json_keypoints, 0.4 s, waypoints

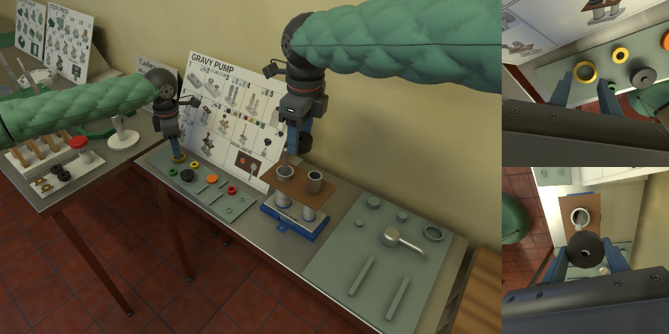R 833 -373 237, 0 -1 -100, 92 -38 0, 54. L 986 -6 58, 0 0 -100, -91 -42 0, 40. Base. Camera 310 -367 637, 72 14 -68, 16 -99 -3
{"right": {"points": [832.9, -372.4, 357.1, 798.7, -358.9, 237.0, 866.7, -387.2, 237.1]}, "left": {"points": [986.1, -6.3, 178.1, 958.8, -18.7, 58.0, 1013.5, 6.5, 58.1]}, "base": [0.0, 0.0, 0.000]}

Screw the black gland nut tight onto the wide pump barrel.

{"right": {"points": [838.9, -346.7, 362.5, 809.1, -334.5, 242.4, 868.8, -359.3, 242.5]}, "left": {"points": [985.9, -6.6, 178.1, 958.7, -19.0, 58.1, 1013.4, 6.2, 58.2]}, "base": [0.1, 0.1, 0.000]}
